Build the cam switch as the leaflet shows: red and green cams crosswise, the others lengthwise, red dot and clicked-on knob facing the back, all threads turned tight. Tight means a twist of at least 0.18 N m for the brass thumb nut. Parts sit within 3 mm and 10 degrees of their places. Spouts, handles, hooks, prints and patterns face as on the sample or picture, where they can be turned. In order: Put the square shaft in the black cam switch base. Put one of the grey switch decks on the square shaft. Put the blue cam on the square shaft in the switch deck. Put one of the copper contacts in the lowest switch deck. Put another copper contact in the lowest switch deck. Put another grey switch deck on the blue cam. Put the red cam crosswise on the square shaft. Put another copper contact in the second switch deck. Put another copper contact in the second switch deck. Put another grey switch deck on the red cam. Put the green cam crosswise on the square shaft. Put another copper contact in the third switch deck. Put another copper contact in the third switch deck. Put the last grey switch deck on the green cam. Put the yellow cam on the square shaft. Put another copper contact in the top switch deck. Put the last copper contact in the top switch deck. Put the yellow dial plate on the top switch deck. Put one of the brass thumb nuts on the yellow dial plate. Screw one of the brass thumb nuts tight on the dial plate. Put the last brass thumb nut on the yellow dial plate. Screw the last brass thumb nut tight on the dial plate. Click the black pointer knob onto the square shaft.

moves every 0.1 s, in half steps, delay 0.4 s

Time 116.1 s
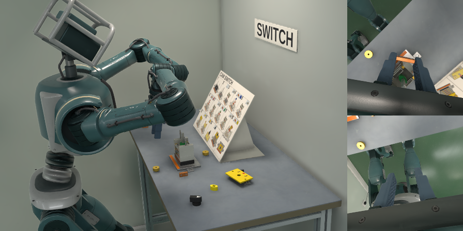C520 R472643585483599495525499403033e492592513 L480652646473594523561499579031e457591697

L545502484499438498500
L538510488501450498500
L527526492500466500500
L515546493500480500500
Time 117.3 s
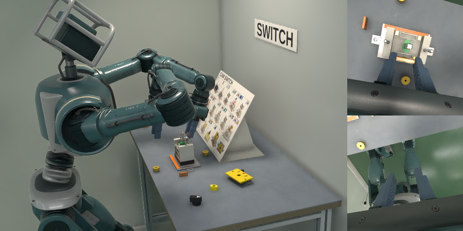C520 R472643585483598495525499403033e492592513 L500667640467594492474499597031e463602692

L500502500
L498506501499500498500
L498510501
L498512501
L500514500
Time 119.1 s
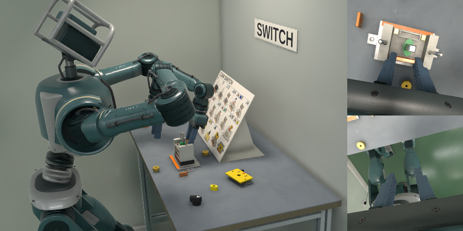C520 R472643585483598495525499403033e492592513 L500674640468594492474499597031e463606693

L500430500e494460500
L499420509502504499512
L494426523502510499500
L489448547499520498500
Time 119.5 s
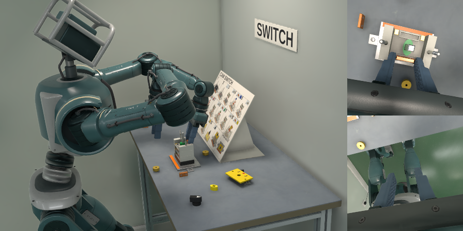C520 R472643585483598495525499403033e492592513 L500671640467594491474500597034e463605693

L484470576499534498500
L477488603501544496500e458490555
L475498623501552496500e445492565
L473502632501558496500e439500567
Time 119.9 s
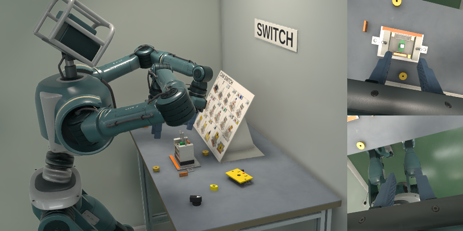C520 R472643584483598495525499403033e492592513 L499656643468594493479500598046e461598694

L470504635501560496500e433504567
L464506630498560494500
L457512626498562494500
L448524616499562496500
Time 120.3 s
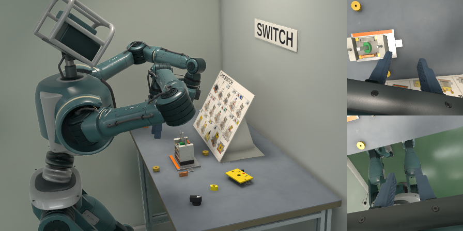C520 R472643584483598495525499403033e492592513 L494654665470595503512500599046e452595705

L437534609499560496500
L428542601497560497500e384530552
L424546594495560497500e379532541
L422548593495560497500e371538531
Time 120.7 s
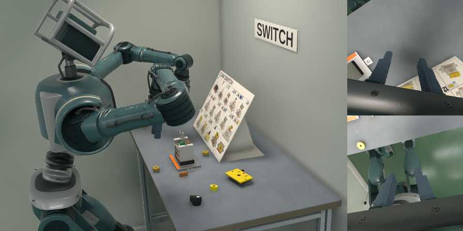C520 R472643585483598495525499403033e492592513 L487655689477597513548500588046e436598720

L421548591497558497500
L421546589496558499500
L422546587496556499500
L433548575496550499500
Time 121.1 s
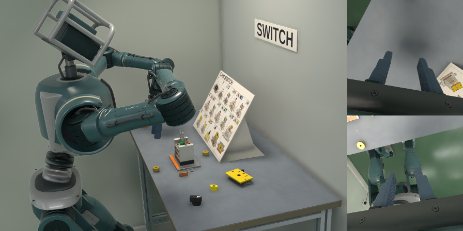C520 R472643585483598495525499403033e492592513 L471665712488598518584500555046e412604731

L449550558498538499500
L467546537498526501500
L484538517
L495526506500504500500
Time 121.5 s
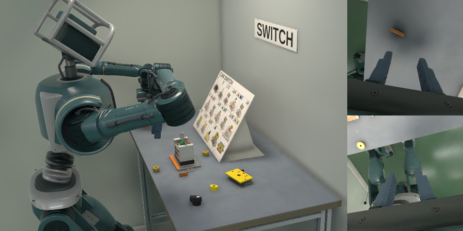C520 R472643585483598495525499403033e492592513 L455675731498598517598499518046e385614732

hold
L500502500
hold
hold
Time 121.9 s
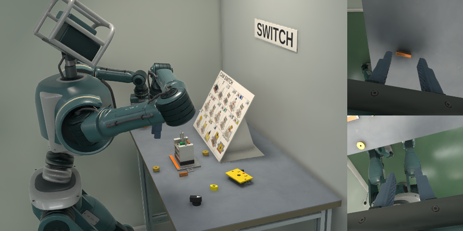C520 R472643585483598495525499403033e492592513 L450684737501599516600499502046e375617730

L500510500
L499522498501500502500
L499532498
L502532499
L500524500
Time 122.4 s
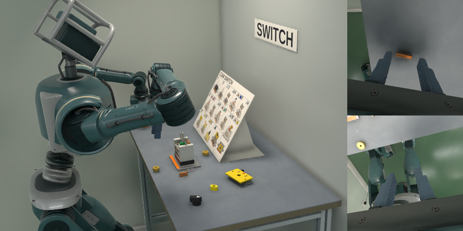C520 R472643585483599495525499403033e492592513 L450685737501599516600499502046e375617730

L500514500
hold
hold
L500500500
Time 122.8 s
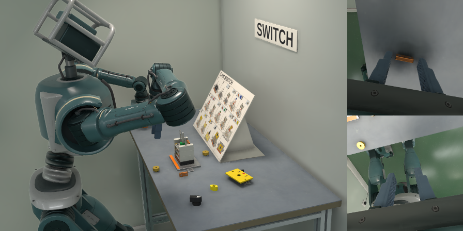C520 R472643585483599495525499403033e492592513 L450691737500599517600500502046e377617731

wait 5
L500500500502500499460
L500500500502500499460
L500500500500500500460
hold
L500498500
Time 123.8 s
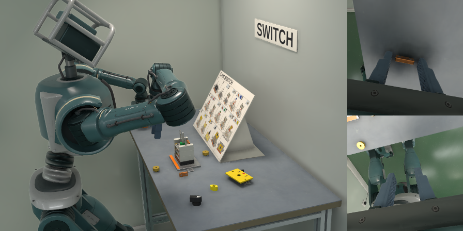C520 R472643585483598495525499403033e492592513 L450692737500599517600499502046e377617731

L500486500
L501470498
L504448493500502500500
L507432483500506500500
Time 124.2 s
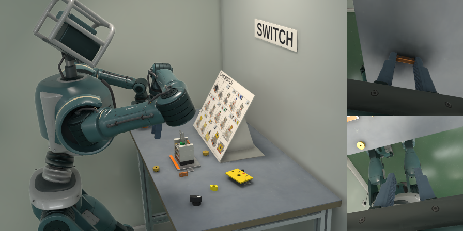C520 R472643584483598495525499403033e492592513 L450692737500599517600499502031e377617731

L517434459500516500500
L527448431500526500500
L538458407501536502500
L547462387500542500500
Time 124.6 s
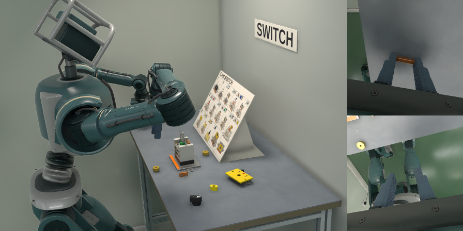C520 R472643585483598495525499403033e492592513 L450687736501599517600499501031e376617731

Re500500500 L549464380498546501500e579470511
L549466379498546501500e590460506
L551462380500546500500
L549466379500546500500
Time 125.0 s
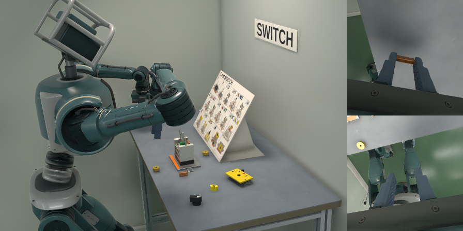C520 R472643585483598495525499403033e492592513 L455675724503598517599499484031e380615732

L549464379498546501500
L549464379498546501500e615454467
L549464380498546501500e611452458
L551466378498546499500e609456446
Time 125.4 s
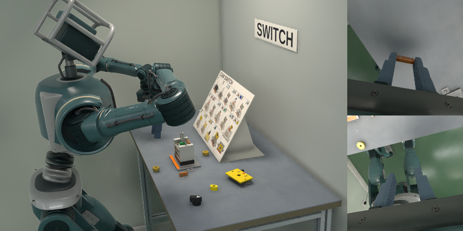C520 R472643585483599495525499403033e492592514 L465667699508598516588500453031e399608733

L548470377498546499500
L549474379500546500500
L547480385500542500500
L540490398498538501500e575488429
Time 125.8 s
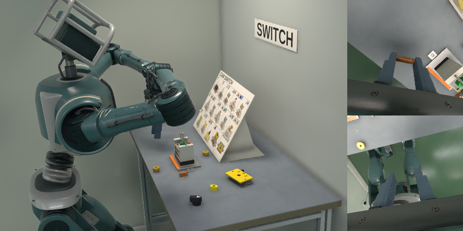C520 R472643585483598495525499403033e492592514 L475659674512598513568501426031e423598726

L529510424498528499500e553496446
L519530452498518499500
L510552478
L504568493500504500500
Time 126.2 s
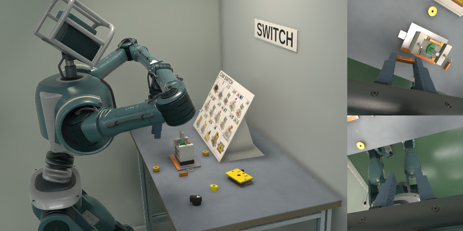C520 R472643584483599495525499403033e492592514 L485654649516598509541502409031e444593712

L502560499
L500542500
L501520502
hold
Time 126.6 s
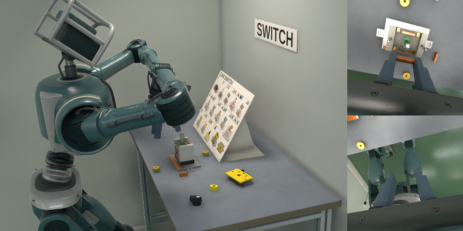C520 R472643585483599495525499403033e492592514 L489659637517598505527501404031e453594703

hold
hold
L498504501
L498508501
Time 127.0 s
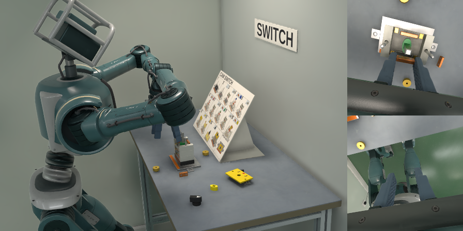C520 R472643585483598495525499403033e492592513 L490669637517598506526501403031e455599703

L499512502498500499500
L501514502
L500514500
L500514500
L500512500
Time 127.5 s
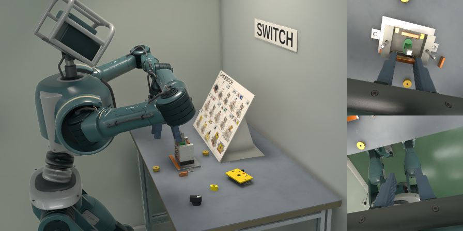C520 R472643584483598495525499403033e492592513 L489669637517598506526501403031e455600703

L500510500
L500508500
L500508500
hold
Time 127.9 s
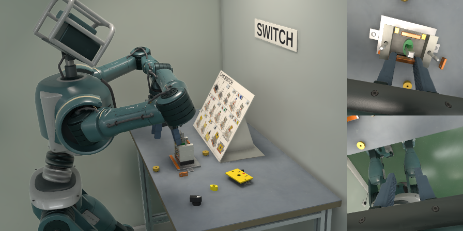C520 R472643584483598495525499403033e492592513 L489672638517598505526500403031e455602704

hold
L500500500500500500510
L500500500500500500503
L500498500
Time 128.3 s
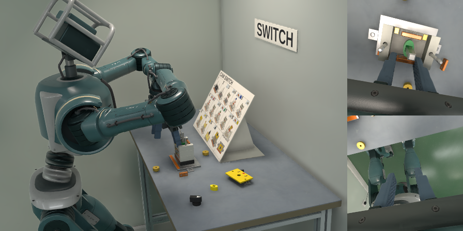C520 R472643584483598495525499403033e492592513 L489674638517598504526500403031e455603704

L500486500
L500468500
L500438500e489460499
L499412504
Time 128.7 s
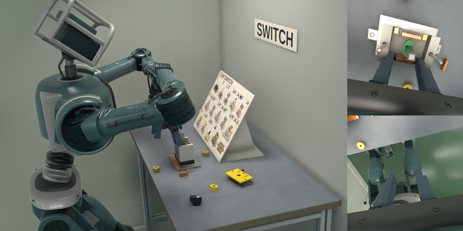C520 R472643584483598495525499403033e492592513 L489675637517598504526500403038e456603704

L499392523
L498386542
L496396556
L495414558502500501500
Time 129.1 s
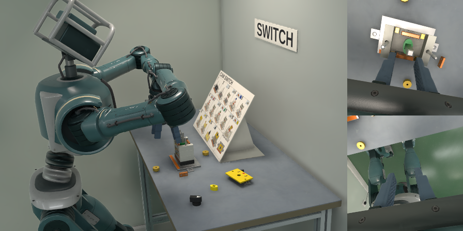C520 R472643585483598495525499403033e492592513 L489668637517598504526500404034e454599704

L497442545
L501464529e477486513
L500484515e487490506
L499494504
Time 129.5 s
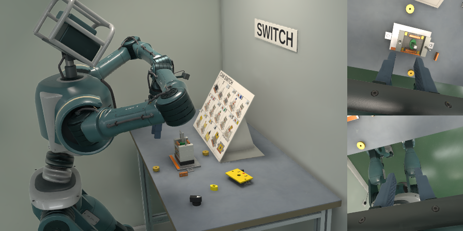C520 R472643585483598495525499403033e492592513 L488645645518598504526499403034e445590710

hold
hold
hold
B498502494
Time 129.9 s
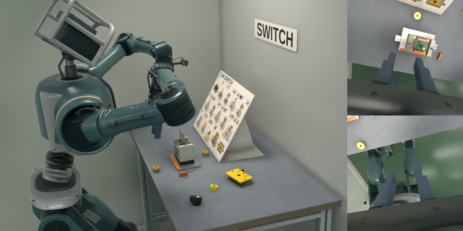C520 R472643585483599495525499403033e492592513 L488636652517598505526500403034e440587713

B497504485
B495507473
B493510463
B491513452
B489516443
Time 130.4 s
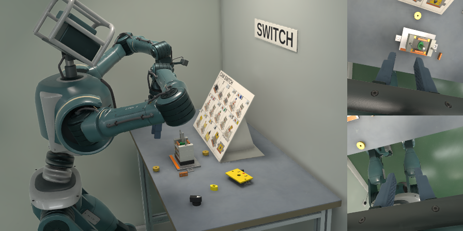C520 R472643584483598495524499403033e491592513 L488636651517598505526501403034e440587713

B488518435
B487520429
B487522424
B486523421
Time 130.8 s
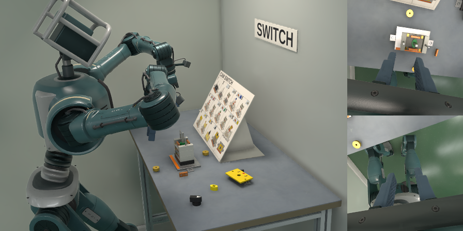C520 R468643581483598497516499401033e479592507 L489636646517598504518501402034e448587711

B485523418
B485523417
B486523418
B486523420
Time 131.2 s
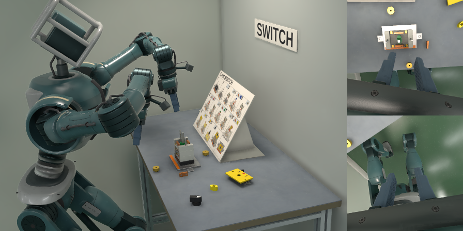C520 R455643573483599500494499400033e452592500 L490636632518598500496501400034e463587705

B487521425
B488519430
B489517438
B490515446
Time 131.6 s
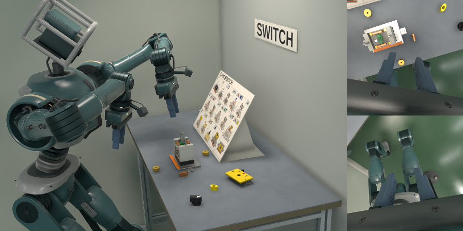C520 R440643569483599505470499404033e419592498 L488636618517598496472501404034e479587695

B491513455
B494510466
B496506477
B498503488
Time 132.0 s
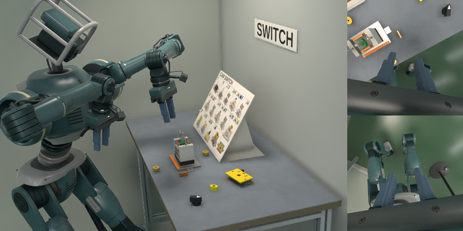C520 R426643568485599508452499413033e392592502 L484636606516598492453501412034e491587683

hold
hold
hold
hold
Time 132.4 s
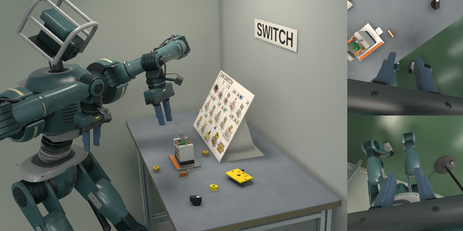C520 R419643568486599509443499418033e378592507 L480636600515598490444501417034e496587676

hold
L501488502
L500478506500496500540
L502478520501488502540
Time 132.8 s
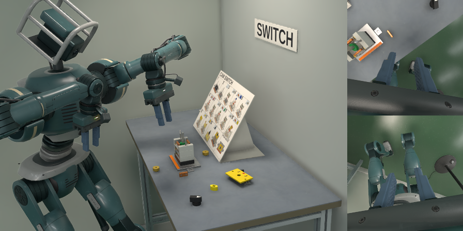C520 R419643568486598509442499418033e378592507 L480636600515598490443501418034e496587676

L503488539501478504540
L506508567504462505540
L507526590504450507540
L507538606502440508539e487526596
